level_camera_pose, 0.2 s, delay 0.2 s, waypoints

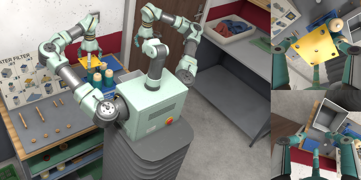R 149 908 1346, 0 100 0, -88 0 -48, 59, tips 0 -38 146, 32 18 146, -33 19 146. L -156 925 1190, 0 100 0, 84 0 55, 110, tips 0 60 147, 58 -31 147, -56 -30 147. Base. Camera 2065, 7 68 73, 99 -11 0
R537727586500600500412500452059t500500500i500500500m500500500 L461731548500600500584500555110t500500500i500500500m500500500 B500500500

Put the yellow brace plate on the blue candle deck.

R537727587500600500413500451059t500501500m500501500 L475737551500600500584500555095t500491500i475507500m524508500
